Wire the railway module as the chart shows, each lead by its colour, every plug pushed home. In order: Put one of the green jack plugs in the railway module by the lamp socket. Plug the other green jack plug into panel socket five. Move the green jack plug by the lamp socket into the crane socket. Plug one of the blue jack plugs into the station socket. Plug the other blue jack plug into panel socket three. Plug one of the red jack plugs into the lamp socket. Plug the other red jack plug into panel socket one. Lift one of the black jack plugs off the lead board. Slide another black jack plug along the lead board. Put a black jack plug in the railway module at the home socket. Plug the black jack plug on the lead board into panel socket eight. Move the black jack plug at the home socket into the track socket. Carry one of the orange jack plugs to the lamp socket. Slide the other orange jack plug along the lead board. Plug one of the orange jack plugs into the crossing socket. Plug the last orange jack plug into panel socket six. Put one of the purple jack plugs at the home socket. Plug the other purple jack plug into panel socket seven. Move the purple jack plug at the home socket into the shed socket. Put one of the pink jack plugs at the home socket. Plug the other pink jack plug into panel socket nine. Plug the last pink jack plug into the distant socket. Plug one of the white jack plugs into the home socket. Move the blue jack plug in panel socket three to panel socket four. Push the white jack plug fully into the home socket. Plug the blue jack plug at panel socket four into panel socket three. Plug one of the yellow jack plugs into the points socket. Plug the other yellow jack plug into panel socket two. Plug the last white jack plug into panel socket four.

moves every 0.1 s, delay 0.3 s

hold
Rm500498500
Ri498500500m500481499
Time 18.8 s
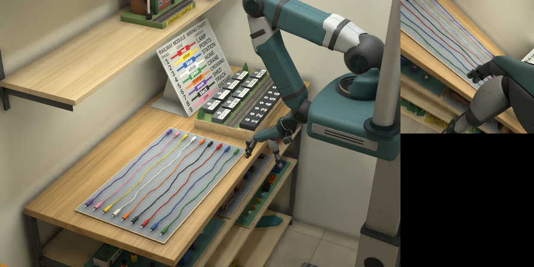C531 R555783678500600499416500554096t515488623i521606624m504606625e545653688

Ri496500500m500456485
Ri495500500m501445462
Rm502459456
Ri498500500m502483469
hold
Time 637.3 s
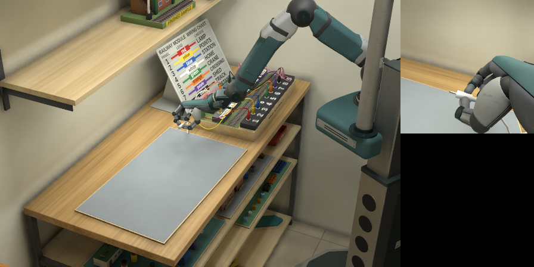C531 R487777729454585473418471549001t518534606i519555608m507545563e588670728

R529466540527491496500
R531470541526492496500
R535476543526493495500t500507496
R537482543526493493500
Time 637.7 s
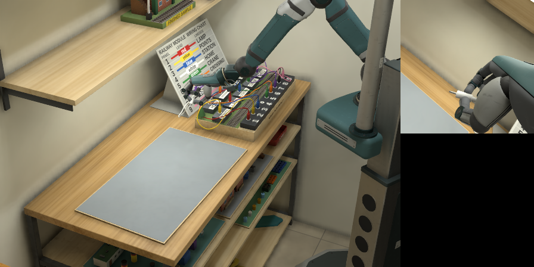C531 R498761745460592502411461523001t518534606i519555608m507545563e603658731

R540488543526494493500
R543494543525495493500
R545500542523496492500
R547504541522497491500
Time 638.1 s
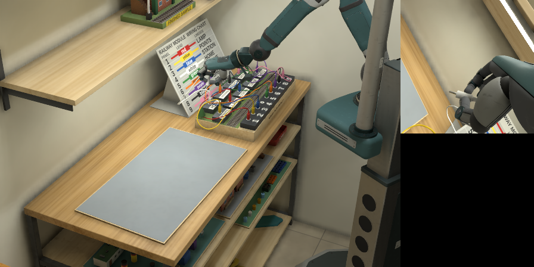C531 R514753763466588533407464499001t518534606i519555608m507545563e616650733

R547507541522497491500
R547508541521498490500
R547510542519500490500
R547513542517501490500
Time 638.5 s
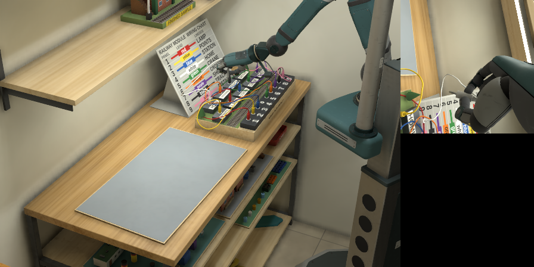C531 R533753780473577558404478484001t518534606i519555608m507545563e624647735

R545519542514504491500
R543525540510506493500
R538533537506508496500
R533540533502509499500
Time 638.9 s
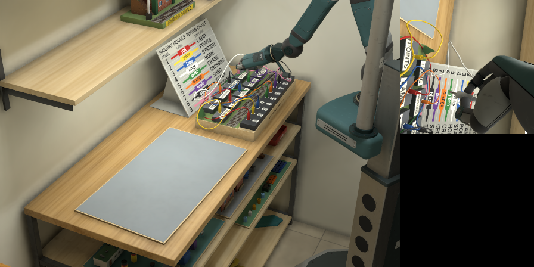C531 R554759798485562577402497483001t518534606i519555608m507545563e626647739

R523538524500508500500
R513532514
R507528506500502500500
R503528502
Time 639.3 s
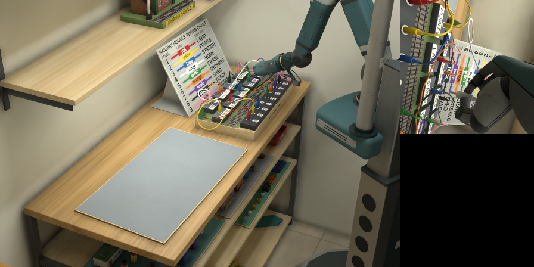C531 R565772809494560580400500492001t518534606i519555608m507545563e619654752

R501529501
R500527501
R500517500
hold
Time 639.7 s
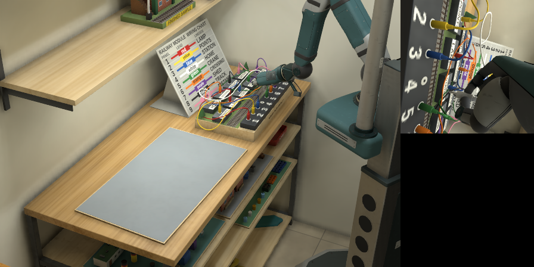C531 R567784810495560580400500494001t518534606i519555608m507545563e611663760

hold
hold
hold
hold
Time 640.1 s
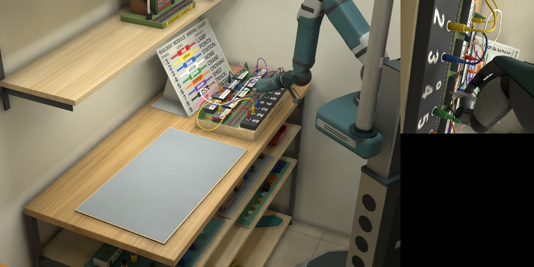C531 R567788810495560580400500494001t518534606i519555608m507545563e608666763

R500505499500502504500
R500511499500503508500
R500512499500502507500
R500509500
R500506499500500501500
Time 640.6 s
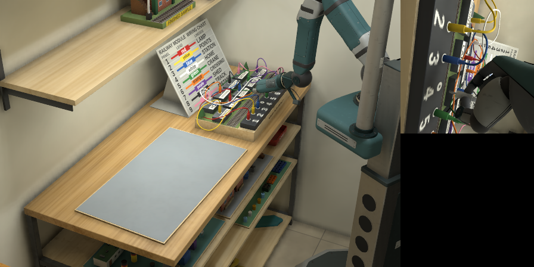C531 R567790810494560580400495496001t518534606i519555608m507545563e606669765

R500505500
R500505500
R500505500
hold
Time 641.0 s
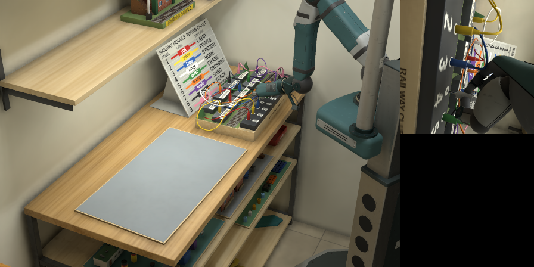C531 R566793810493560580400492497001t518534606i519555608m507545563e603673767

hold
hold
hold
Rt501513493i502488493m500500501
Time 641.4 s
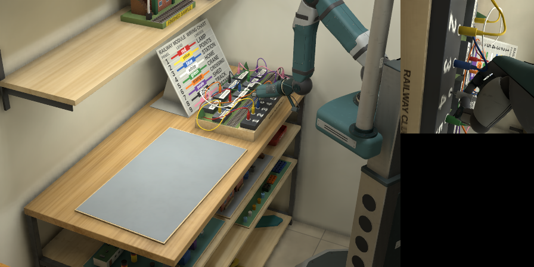C531 R566794810493560580400491497001t518534606i519555608m507545563e603674768

R501501501500500500500t502519489i504483488
R501501500495502500500t503520488i504481487
R501502498490504499500m500500499
R500502499487505499500t503520488
R500504500488505499500t502517491i503484490m500501499
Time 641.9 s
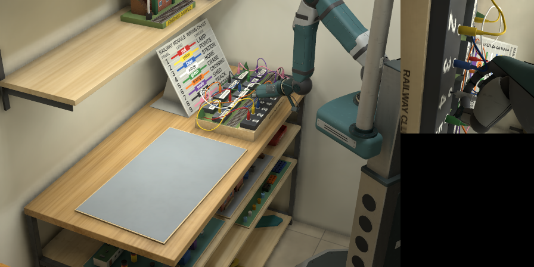C531 R566795810493562578400491499000t517535606i519556608m507545564e603673768

R501505500492504499500
R501506499t503518489i504482488
R503506499t503520487i504480485
R504506499
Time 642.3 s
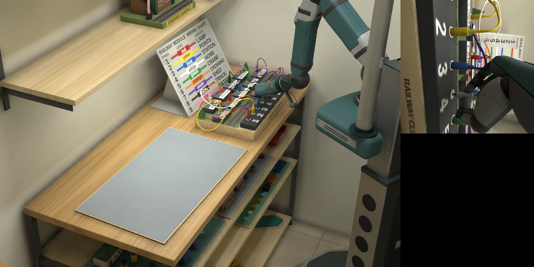C531 R566796810499574568400493507000t516535607i519556609m507545563e606670766

R503506500
R501506501t504519488
R500507500
hold
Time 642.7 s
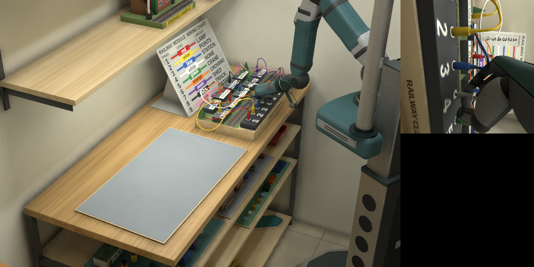C531 R567797809499573568401492507000t516536606i518556609m507545563e605670766

R500508499
R500508498
R501508498
R502505498
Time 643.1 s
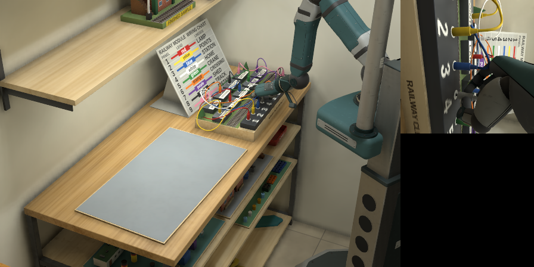C531 R566797809499574568401492507000t516535606i518556609m507545563e605671766

R503506499
R504506500
R503507500
R502507500
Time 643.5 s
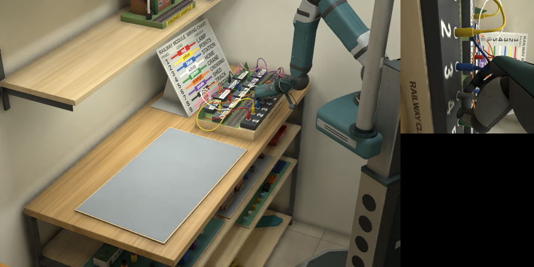C531 R566798809499574568401492507000t516535606i518556609m507546563e605671767

R501504500
R500502500
hold
R501502500
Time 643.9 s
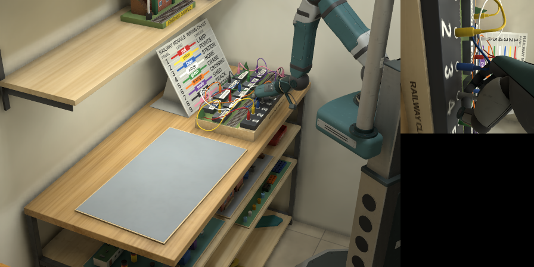C531 R566798809499574567401493507000t516535606i518556609m507545563e605671767

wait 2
R501501500t504518490i504482488m500499501
Rt503508496i502492493m500499505
R501500500t502498500i500504498m500498508
R501499499t501494500i499509499m499500506
R500494495500499500500t500492501i498509500m499500505
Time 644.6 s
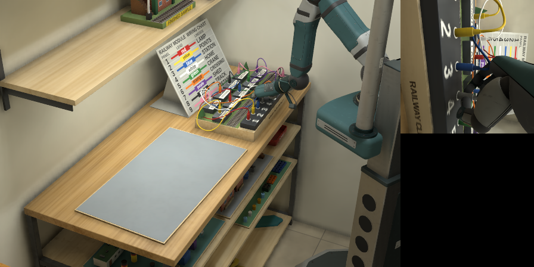C531 R566798809499574567400493507000t516535606i519556609m507545564e605671767

R499488492500498500500t500494501i498508500m499500504
R499482489500498500500t500498500i499503500m500500504
R499478487500497500500i500499500
R499470484500497500500
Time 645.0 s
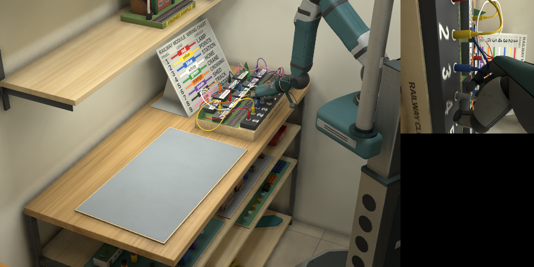C531 R567796807498574567400493505011t517528607i517566608m506544572e606669765

R499462481500496500500m500500501
R499457479500496500500
R499460480500496500500
R499475488
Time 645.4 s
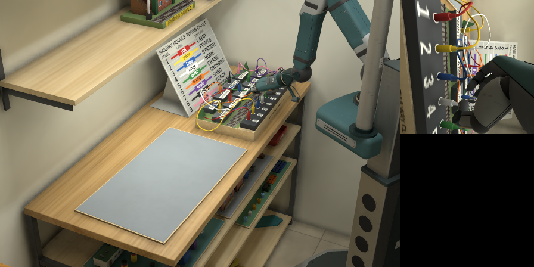C531 R566783801495574567400493501011t518528606i517565608m506544574e613658755

R499491496
hold
hold
R500500500500500500500
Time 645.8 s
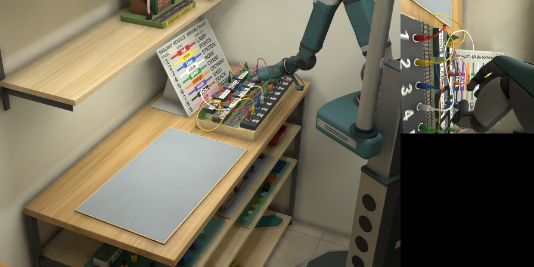C531 R566772795493574567400493497011t517528606i517565608m506543574e622650745

hold
R505493506500502500500
R514482517500505500500
R524477525500509500500
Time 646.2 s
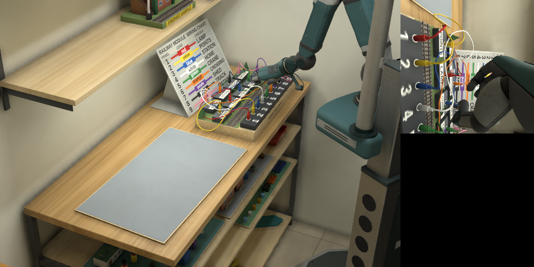C531 R565772795493574567400493497011t517528606i517565608m506543574e622650745

R530480530499511499500
R535488532499512499500
R539496533499513499500
R543501532499513498500
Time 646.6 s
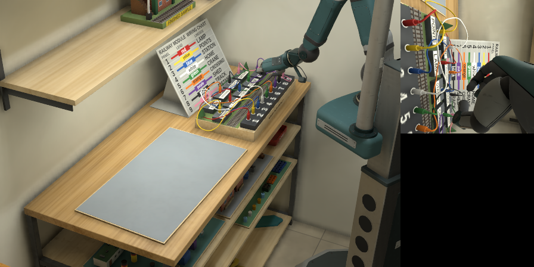C531 R574765804500574567401493508011t517528606i517565608m506543574e631646742

R544502531499514498500
R543502533498514498500
R540502537498514498500
R531502532499510499500
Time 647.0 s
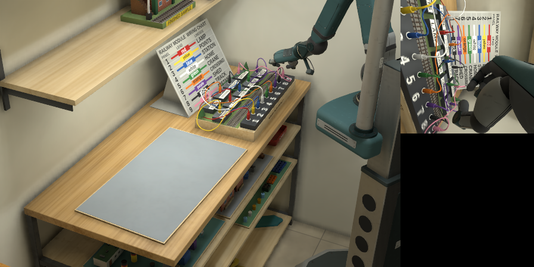C531 R593764818515576564404495528011t517528606i517565608m506543574e636646743

R517502517500505499500
hold
R503500501
hold
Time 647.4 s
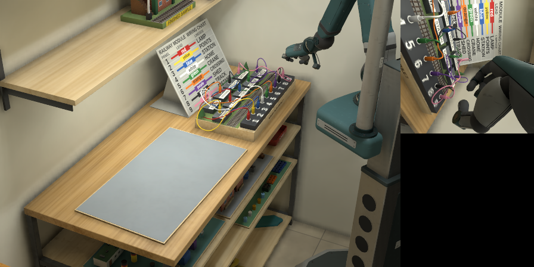C531 R602765827523577560408497539011t517528606i517565608m506543574e638647747

hold
Rt499494500i499506500
Rt498485505i498517506
Rt498482513i497525516
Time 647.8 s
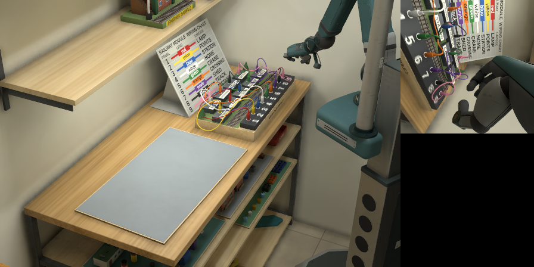C531 R603765827524576560408497539011t517528606i517565608m506543574e638647748

Rt499475517i499533514
Rt501473511
Rt502479503
Rt499490499
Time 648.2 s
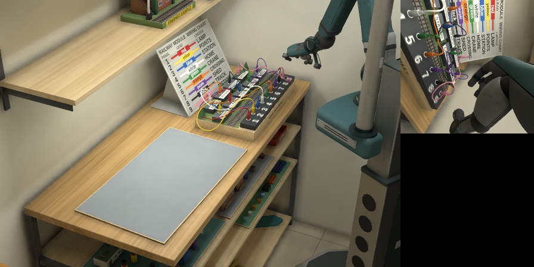C531 R603765827524576560408497539046t516508620i514594623m506544574e638647748

hold
hold
hold
hold
hold
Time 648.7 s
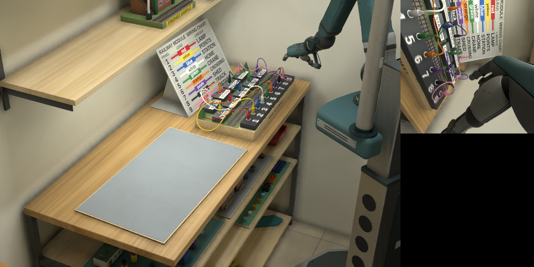C531 R603765827524576560408497539071t515488623i515605624m506544574e638647748

hold
hold
hold
hold
R500500499
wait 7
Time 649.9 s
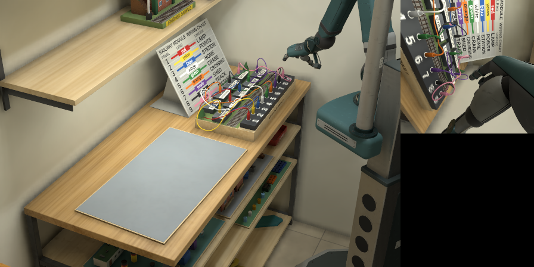C531 R603765827524576560408497539071t515488623i515605624m506544574e638647748

hold
hold
hold
hold
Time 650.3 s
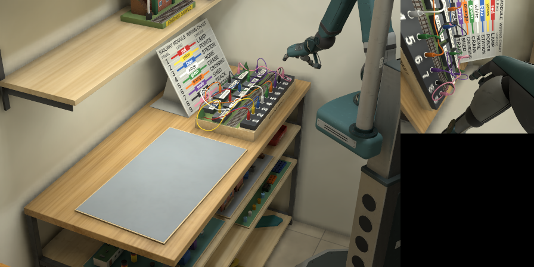C531 R603765827524576560408497539071t515488623i515605624m506544574e638647748

done
